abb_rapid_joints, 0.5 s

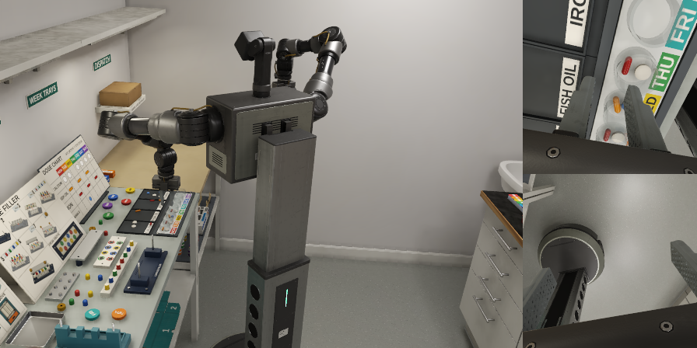R joints -35 136 29 103 -66 32 135, 484 -448 1287, 0 0 -100, 0 -100 0, 110. L joints 81 28 -114 111 -65 -18 -48, 423 201 957, 0 0 -100, -62 -78 0, 29. Torso joints 925. Base. Camera -1284 973 1932, 73 -55 -41, -58 -81 5
T_ROB_R: MoveAbsJ [-34.6,135.6,28.9,103.2,-66.0,31.6,135.1], vmax, fine, tool0;
T_ROB_R: g_MoveTo 110.0;
T_ROB_L: MoveAbsJ [80.6,28.1,-114.5,110.6,-65.4,-17.7,-48.1], vmax, fine, tool0;
T_ROB_L: g_MoveTo 29.1;
Set_torso [924.6];
Set_base [0.0,0.0,0.0];

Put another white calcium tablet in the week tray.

T_ROB_R: MoveAbsJ [-34.5,135.6,28.9,103.1,-66.0,31.7,135.0], vmax, fine, tool0;
T_ROB_L: MoveAbsJ [81.6,43.7,-117.3,112.3,-61.0,-17.7,-63.1], vmax, fine, tool0;
Set_base [0.3,0.0,0.0];
